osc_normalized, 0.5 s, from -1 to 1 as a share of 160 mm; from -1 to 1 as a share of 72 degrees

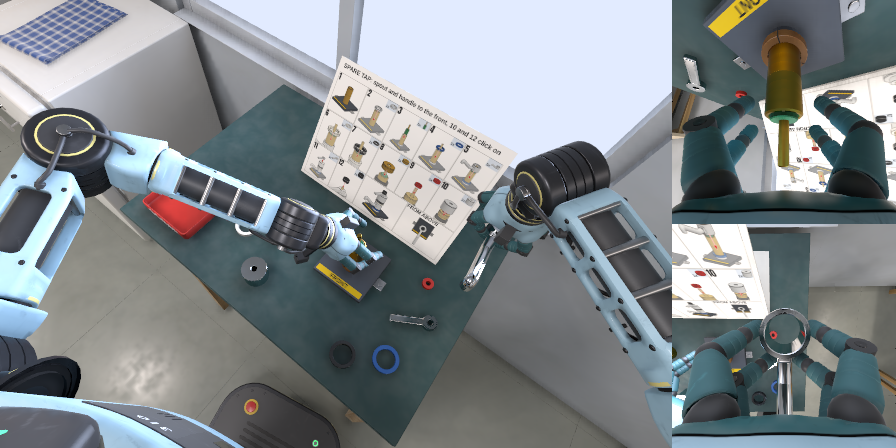R 575 -242 251, 30 -7 -95, -21 -98 0, 40, tips 19 -27 130, 19 29 131, -19 14 129, -19 -14 129. L 520 -35 107, 47 -43 -77, 67 74 0, 61, tips 19 39 131, 19 -38 131, -19 -38 131, -19 38 131. Base. Camera 193 -96 757, 46 17 -87, 43 -90 5

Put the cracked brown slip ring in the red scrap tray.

[0.000, 0.000, 0.000, 0.000, 0.000, 0.000, 0.54, 0.000, 0.000, 0.000, 0.000, 0.000, 0.000, 0.000, 0.000, 0.000, 0.000, 0.000, 0.000, -0.003, 0.002, -0.271, 0.000, 0.000, 0.000, -0.09, 0.000, 0.000, 0.000, 0.000, 0.000, 0.000, 0.000, 0.000, 0.000, 0.000, 0.000, 0.000, 0.000, 0.000, 0.000]
